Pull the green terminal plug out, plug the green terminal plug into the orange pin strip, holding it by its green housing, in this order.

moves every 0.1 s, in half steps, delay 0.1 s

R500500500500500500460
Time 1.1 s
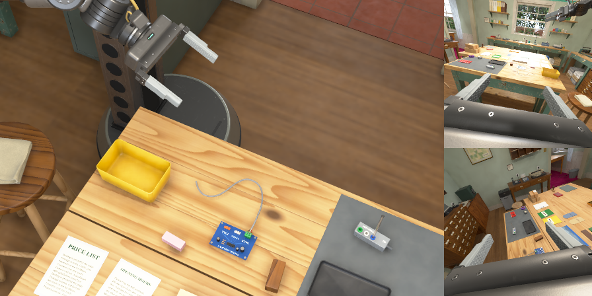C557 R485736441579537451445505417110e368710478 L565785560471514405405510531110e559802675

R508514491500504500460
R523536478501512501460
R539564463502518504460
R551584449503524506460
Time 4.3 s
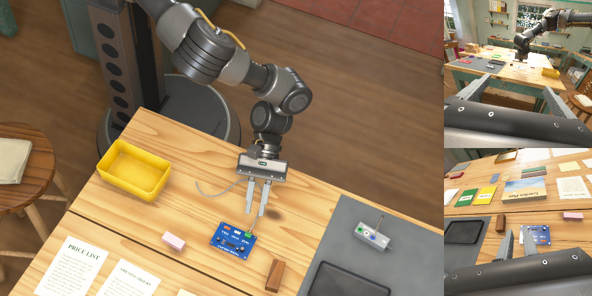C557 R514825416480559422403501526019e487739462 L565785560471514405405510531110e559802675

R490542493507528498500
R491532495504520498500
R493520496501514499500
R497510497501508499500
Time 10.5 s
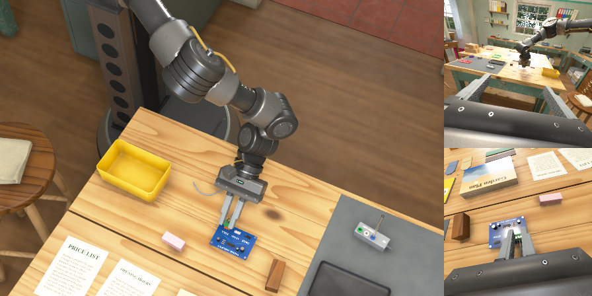C557 R499841418467568435411499545014e482750459 L565785560471514405405510531110e559803675

R501504499
R500506500
R499508501
R500510500
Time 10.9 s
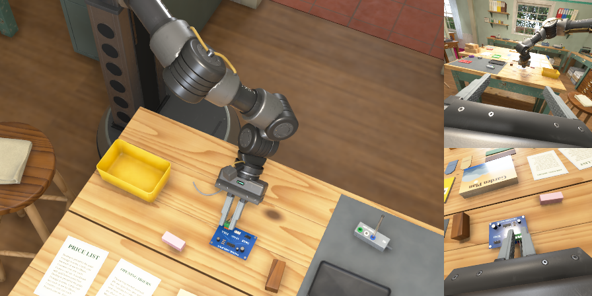C557 R499842418467568435411499545014e482751460 L565785560471514405405510531110e559802675

R500512500
R500514500
R500516500
R500518500
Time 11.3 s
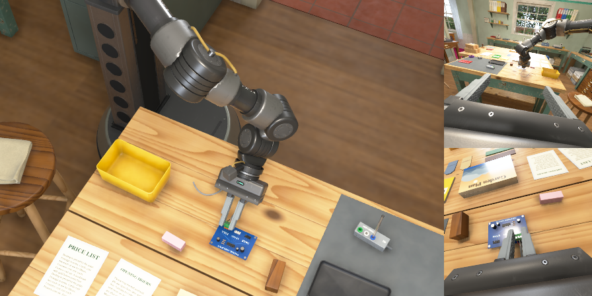C557 R499843418467568434411499545014e483752460 L565785560471514405405510531110e559802675

hold
hold
hold
R500506500
R500502500
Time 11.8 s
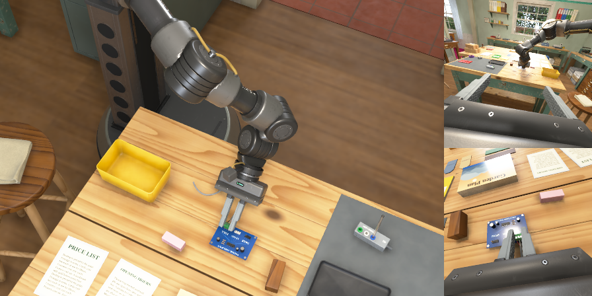C557 R499844418467568434411499545014e483753461 L565785560471514405405510531110e559803675

R500500500
hold
hold
R500498500501500499510
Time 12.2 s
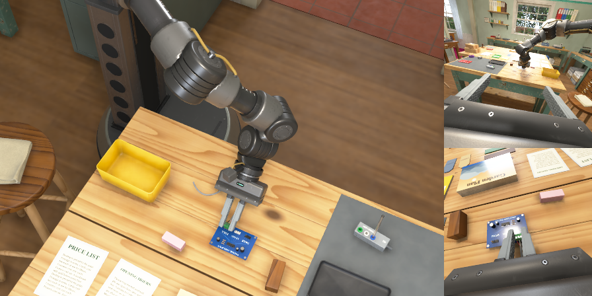C557 R499844418467568435411499545014e482752460 L565785560471514405405510531110e559803675

R500498500500500500505
hold
hold
hold
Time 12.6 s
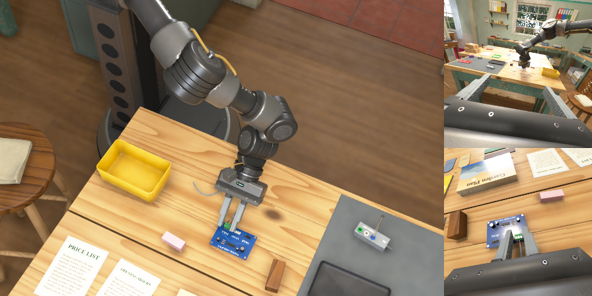C557 R499844418467568435411499545019e482752460 L565785560471514405405510531110e559803675

R501496501
R501490501
R502482504
R502476507
